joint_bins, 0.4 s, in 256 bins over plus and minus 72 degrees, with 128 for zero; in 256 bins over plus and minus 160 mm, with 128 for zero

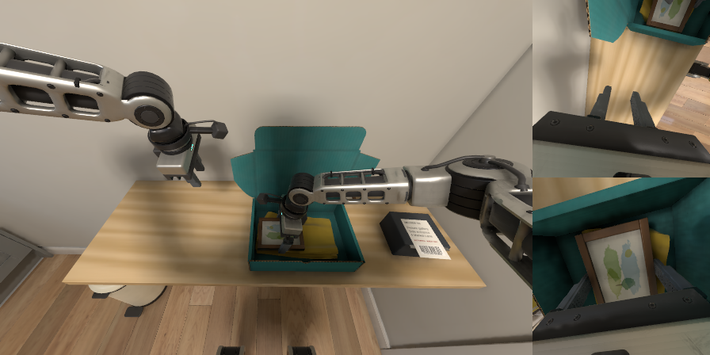R joints 72 27 -104 97 73 -61 -15, 395 -47 30, 0 18 -98, 100 -1 0, 104. L joints 122 42 -124 118 91 -64 -18, 436 170 241, 26 0 -97, -97 0 -26, 35. Torso joints 451. Base. Head 0 45. Camera 121 0 547, 71 0 -71, 0 -100 0

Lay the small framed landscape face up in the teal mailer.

127 128 128 127 127 129 128 218 128 128 128 128 128 128 128 82 128 128 128 128 128 128
